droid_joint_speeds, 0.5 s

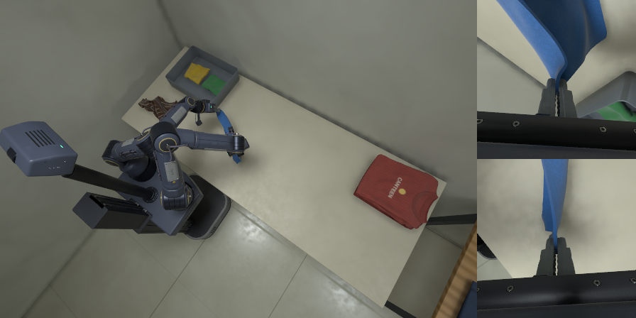R joints -39 42 -74 110 -132 -55 64, 436 -273 227, 13 22 -97, 86 -50 0, 3. L joints -66 76 -72 97 96 43 159, 576 -29 220, 53 -28 -80, -24 86 -45, 3. Torso joints 590. Base. Camera 180 -630 1341, 18 28 -94, 56 -82 -13

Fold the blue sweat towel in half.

[0.37, 0.20, 0.25, -0.23, 0.16, 0.02, -0.11, 0.97, 0.16, 0.20, 0.10, -0.25, 0.17, -0.08, -0.08, 0.97, 0.001, 0.000, 0.000, 0.000]
